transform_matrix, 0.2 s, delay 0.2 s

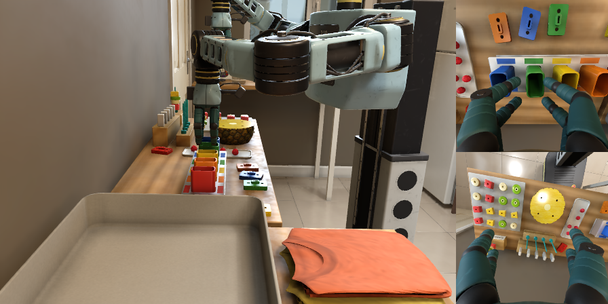R 328 -361 285, 0 0 -100, 0 100 0, 112, tips 19 -66 131, 19 66 131, -19 66 131, -19 -66 131. L 419 54 110, 1 -1 -100, 19 98 -1, 33, tips 19 25 130, 19 -25 131, -19 -25 131, -19 24 131. Base. Camera 523 1014 367, -15 -94 -29, -99 16 1
right matrix: -1.000 0.000 0.000 0.328 0.000 1.000 0.002 -0.361 0.000 0.002 -1.000 0.285; gripper: 0.112; thumb: 0.019 -0.066 0.131; index: 0.019 0.066 0.131; middle: -0.019 0.066 0.131; ring: -0.019 -0.066 0.131
left matrix: -0.983 0.185 0.007 0.419 0.185 0.983 -0.008 0.054 -0.009 -0.006 -1.000 0.110; gripper: 0.033; thumb: 0.019 0.025 0.130; index: 0.019 -0.025 0.131; middle: -0.019 -0.025 0.131; ring: -0.019 0.024 0.131
base: 0.000 0.000 0.000

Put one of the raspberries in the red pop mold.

right matrix: -1.000 0.000 0.001 0.327 0.000 1.000 0.001 -0.361 -0.001 0.001 -1.000 0.285
left matrix: -0.772 0.630 0.084 0.377 0.626 0.777 -0.070 -0.026 -0.109 -0.001 -0.994 0.121; gripper: 0.036; thumb: 0.019 0.026 0.131; index: 0.019 -0.027 0.131; middle: -0.019 -0.027 0.131; ring: -0.019 0.026 0.131
